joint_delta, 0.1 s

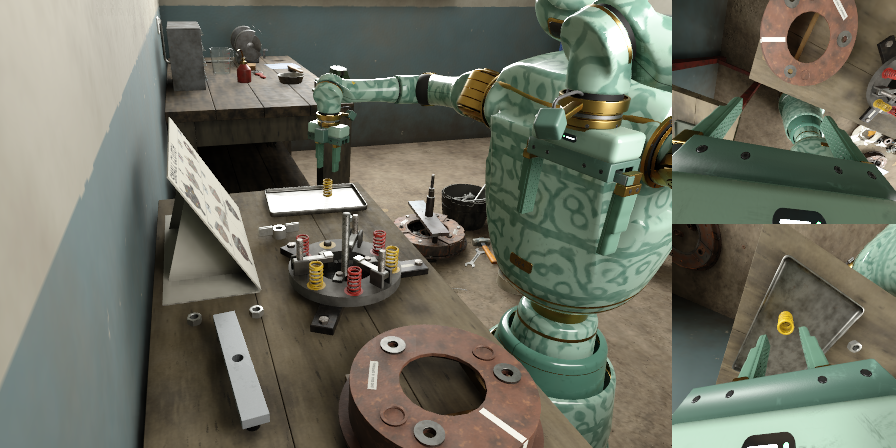R joints 127 110 -114 103 -135 111 -71, 311 -601 96, 1 -1 -100, -49 87 -1, 42. L joints 138 58 -98 115 164 -129 105, 416 267 323, 0 0 -100, 0 -100 0, 110. Torso joints 248. Base. Camera 907 631 582, -41 -80 -44, -90 45 2

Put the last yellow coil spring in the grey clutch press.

R503501475498509471516500
